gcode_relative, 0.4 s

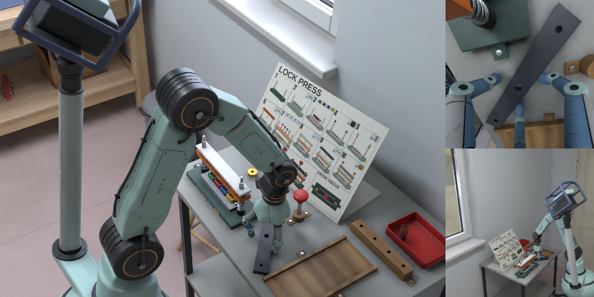R 331 -51 816, -3 4 -100, 68 -73 -5, 71, tips 0 -43 147, 37 22 146, -38 21 147. Base. Camera -353 -783 1990, 45 61 -65, 81 -59 0

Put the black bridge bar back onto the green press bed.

G91 G1 X0.1 Y-0.3 Z-0.8 A0.0 B0.0 C0.0 S65.4
M100 (thumb) 0.0 9.4 2.8
M100 (middle) -0.4 1.6 0.5
